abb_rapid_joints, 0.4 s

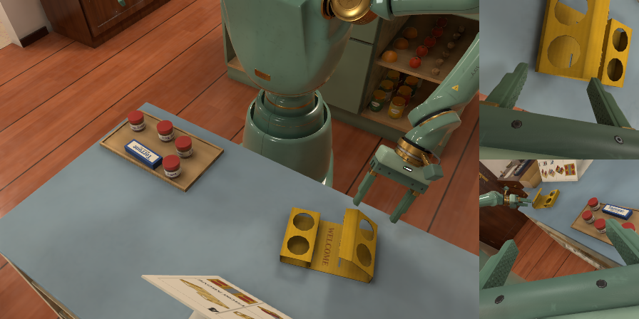R joints 10 64 41 142 -80 75 -14, 373 -223 1094, 41 85 -34, 78 -52 -36, 110. L joints 46 111 -61 116 102 -25 -138, 443 514 853, 58 -9 -81, 34 -88 34, 75. Torso joints 210. Base. Camera 993 640 1568, -50 -45 -74, -64 77 -4
T_ROB_R: MoveAbsJ [10.1,64.5,40.7,142.0,-80.0,75.4,-13.6], vmax, fine, tool0;
T_ROB_R: g_MoveTo 110.0;
T_ROB_L: MoveAbsJ [45.8,111.3,-60.6,116.3,102.3,-25.4,-138.1], vmax, fine, tool0;
T_ROB_L: g_MoveTo 75.0;
Set_torso [209.7];
Set_base [0.0,0.0,0.0];

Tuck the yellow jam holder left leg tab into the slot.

T_ROB_L: MoveAbsJ [51.0,100.9,-56.9,101.4,121.5,-38.0,-150.6], vmax, fine, tool0;
